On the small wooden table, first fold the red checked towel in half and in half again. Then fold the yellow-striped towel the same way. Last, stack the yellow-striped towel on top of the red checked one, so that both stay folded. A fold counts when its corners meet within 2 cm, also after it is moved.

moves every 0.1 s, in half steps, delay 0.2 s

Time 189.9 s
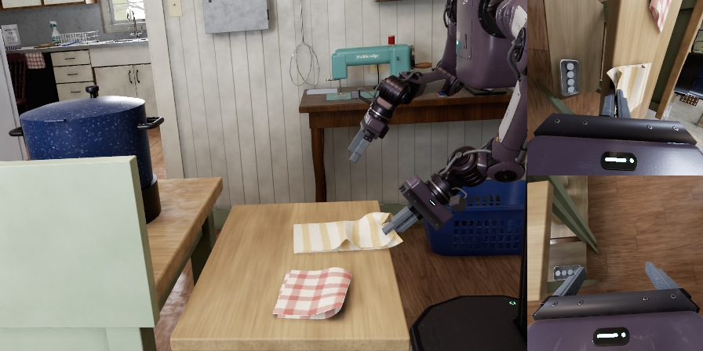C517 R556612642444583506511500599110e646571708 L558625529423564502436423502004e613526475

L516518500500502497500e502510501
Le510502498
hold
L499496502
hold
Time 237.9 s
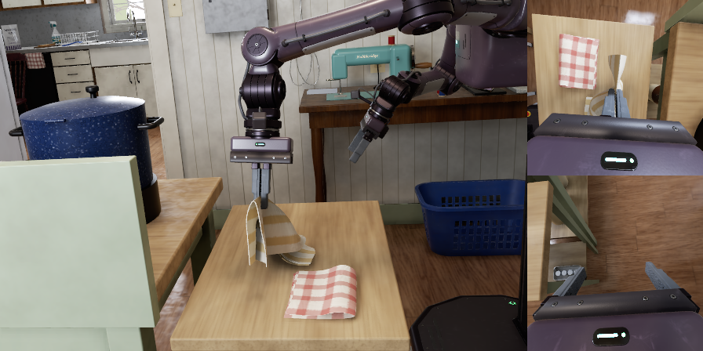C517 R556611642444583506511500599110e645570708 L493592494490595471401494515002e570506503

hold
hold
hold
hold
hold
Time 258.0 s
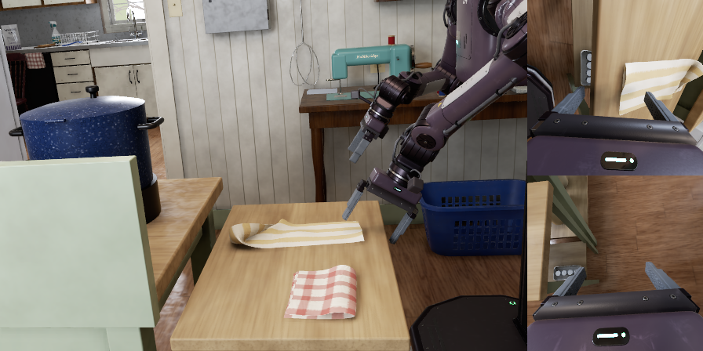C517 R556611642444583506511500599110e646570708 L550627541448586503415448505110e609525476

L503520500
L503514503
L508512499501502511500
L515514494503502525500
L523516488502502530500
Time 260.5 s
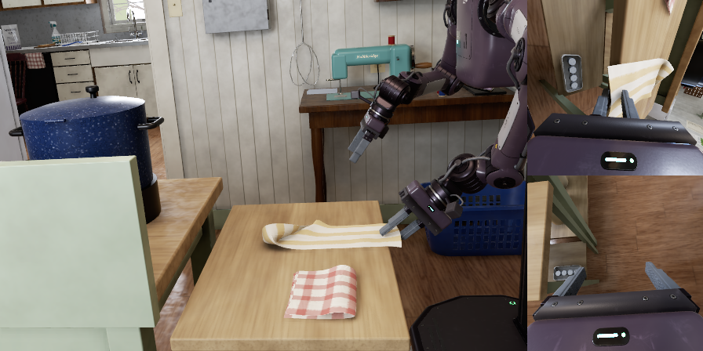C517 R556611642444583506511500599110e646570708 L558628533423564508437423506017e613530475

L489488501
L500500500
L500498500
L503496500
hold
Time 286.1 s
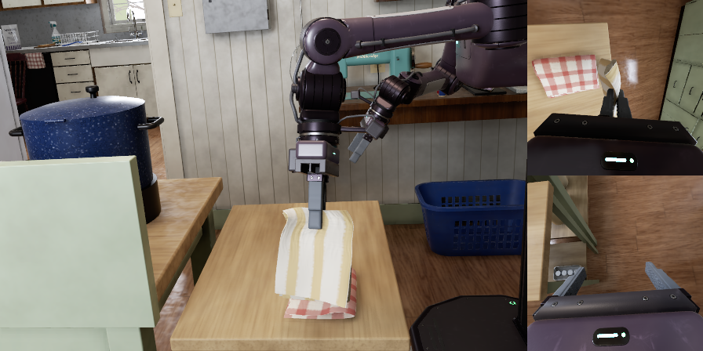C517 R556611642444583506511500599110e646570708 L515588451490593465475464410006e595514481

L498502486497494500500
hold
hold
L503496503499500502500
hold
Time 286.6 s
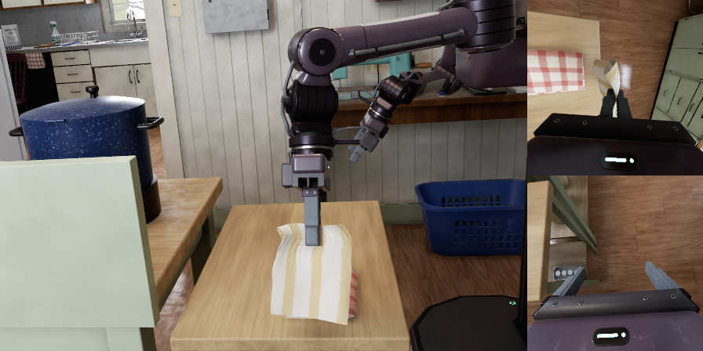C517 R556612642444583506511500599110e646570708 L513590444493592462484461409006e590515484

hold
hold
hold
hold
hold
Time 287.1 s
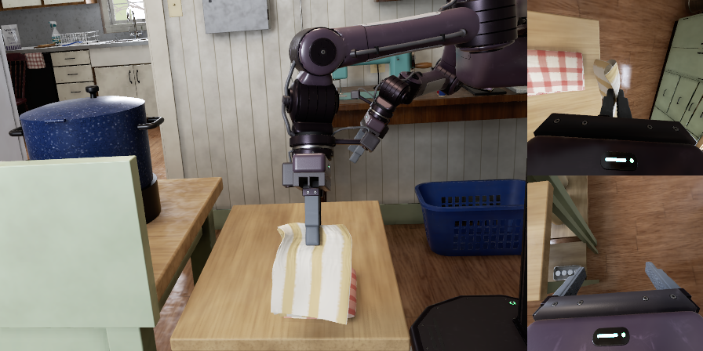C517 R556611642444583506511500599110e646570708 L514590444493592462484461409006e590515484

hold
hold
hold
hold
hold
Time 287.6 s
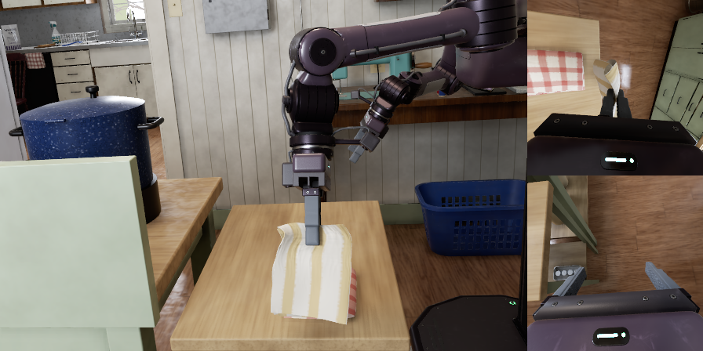C517 R556611642444583506511500599110e646570708 L514590444493592462484461409006e590515484

hold
hold
hold
hold
hold
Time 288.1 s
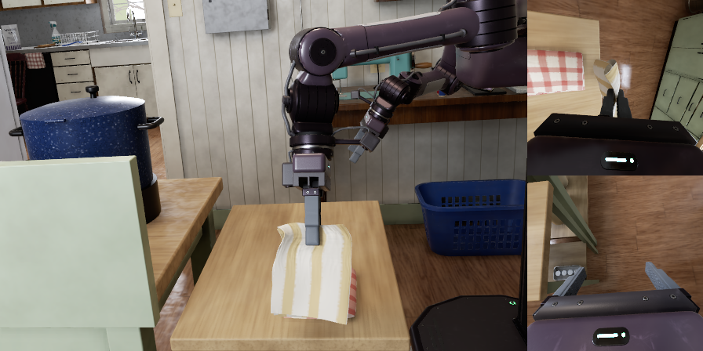C517 R556611642444583506511500599110e646570708 L514590444493592462484461409006e590515484

hold
L500506490497500500500
L499514476492500501500
L498524468488500503500
L498530465483500505500
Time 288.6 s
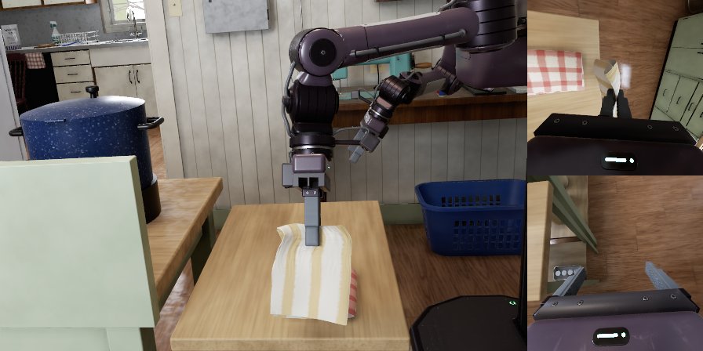C517 R556611642444583506511500599110e646570708 L513590443493592461484460410006e590515484

L501540480483500505500
L503544505485500503500
L508530532488500503500
L510514552490500502500
L511508560492500501500e501500498
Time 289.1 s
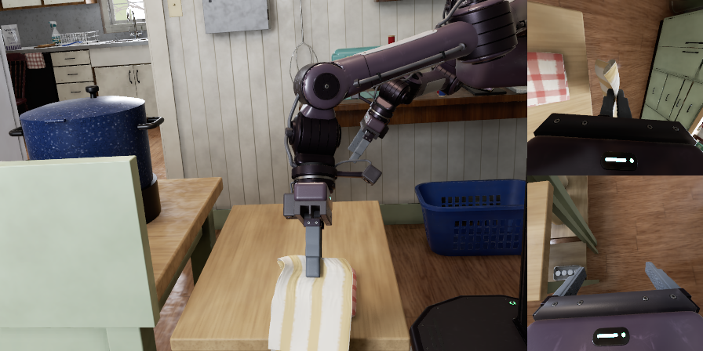C517 R556611642444583506511500599110e646570708 L513600437491585449485448416006e590519484

L512506561492500501500e493498505
L511506560490498502500
L511508560488498503490
L511510557489500501500
L511514557489500501500
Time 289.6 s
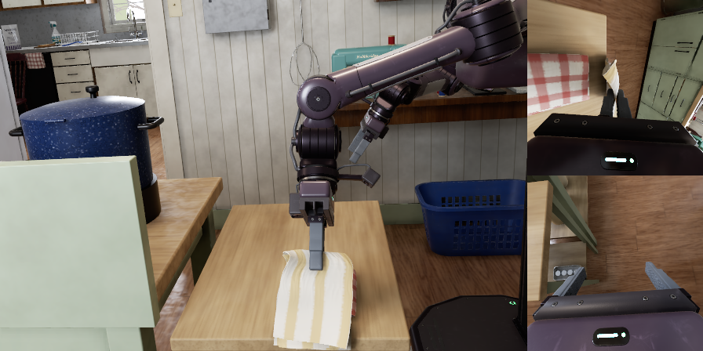C517 R556612642444583506511500599110e646571708 L515604452489580441487440421006e591519483

L511518557488500503500
L511520557486500502500
L512522553486500502500
L508526550485500503500
L508526545488500503500
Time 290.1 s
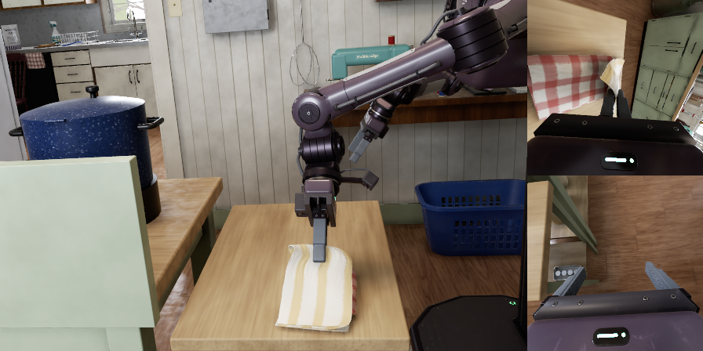C517 R556611642444583506511500599110e646571708 L517609468488573432488431428006e585523487

L507522539492500501500
L507518529494500501500
L507514521494500501500
L504506511
hold
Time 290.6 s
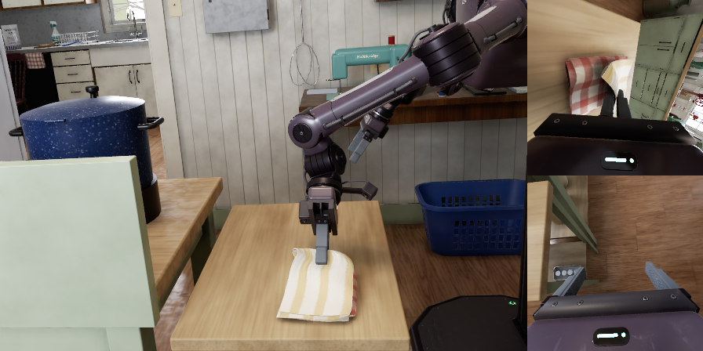C517 R556612642444583506511500599110e646571708 L519616479486565426489424436005e578529495

L502498501
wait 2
L501494498499500502525
L501492496e496492502
L501490496
L501490498
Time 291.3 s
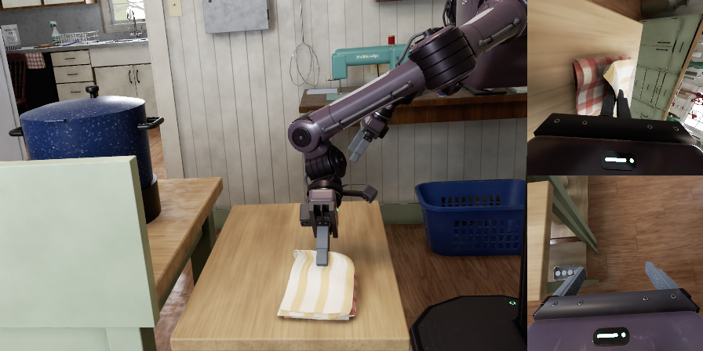C517 R556611642444583506511500599110e646571708 L519617480486564425489423437005e577530496

L503492500
L502494504e492492507
L503498515e482486516
L504498527e472476526
L507498536e467470532
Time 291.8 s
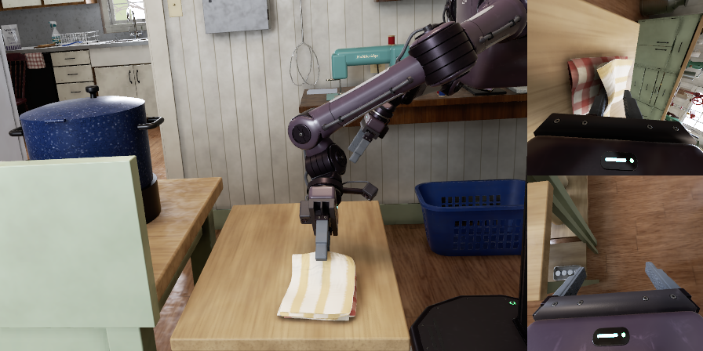C517 R556611642444583506511500599110e646570708 L519615479486564424489423437030e577528496

L507496542e463472542
L510490552e460464550
L511482557503498500530e461454556
L511464563508498499500e472444542
L513448564514500496540e487434526
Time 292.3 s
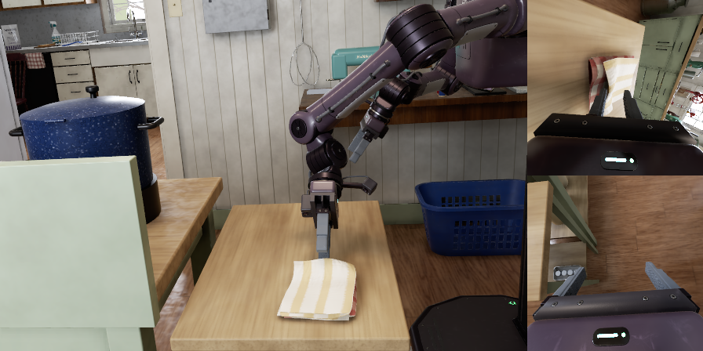C517 R556612642444583506511500599110e646570708 L521615489486564425489423437030e568520505

L514434562519500495540e503426505
L512426558524500496540e515424494
L508424550524500496540e524432483
L507426542524500496540e528442481
L506440531520500498537e527454483
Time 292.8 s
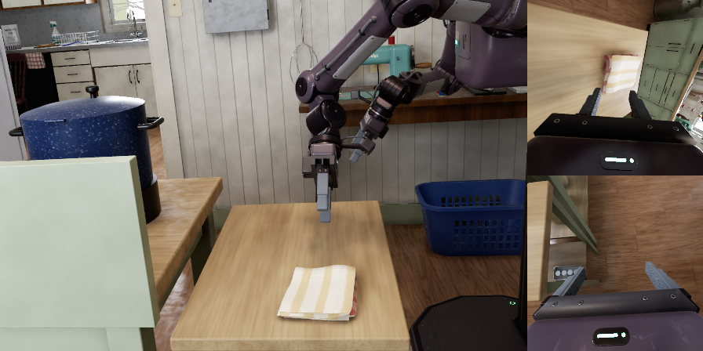C517 R556611642444583506511500599110e646570708 L523600506488575435488433426059e567500510

L505456519514500498500e520470488
L502476510
L502492504
hold
L502498501500500500500
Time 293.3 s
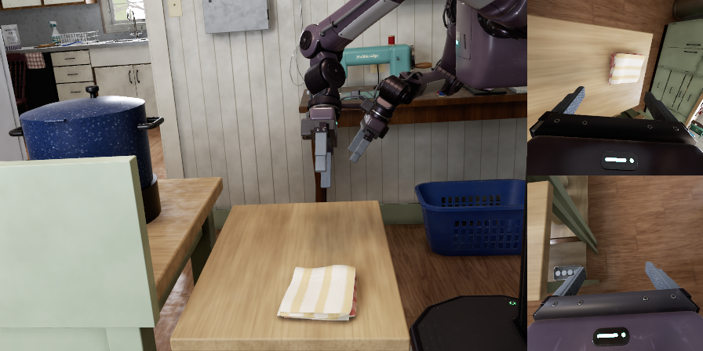C517 R556611642444583506511500599110e646571708 L525586513490584447486446417110e573489505

hold
L503498500
hold
hold
hold
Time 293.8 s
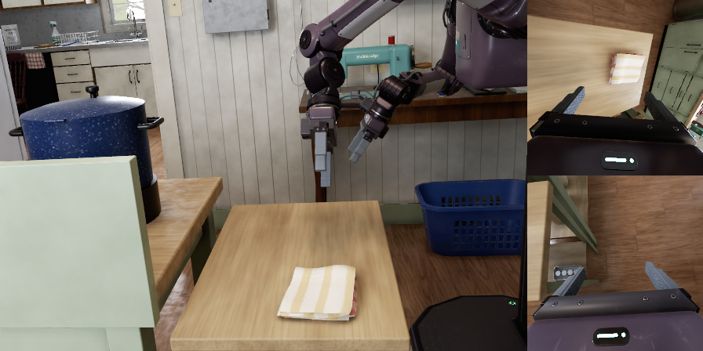C517 R556611642444583506511500599110e646571708 L524586514490584447486446417110e573489505

hold
hold
hold
hold
hold
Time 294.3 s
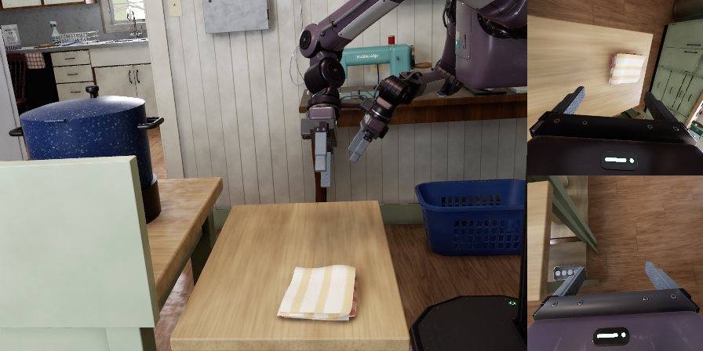C517 R556611642444583506511500599110e646571708 L525586514490584447486446417110e573489505

done
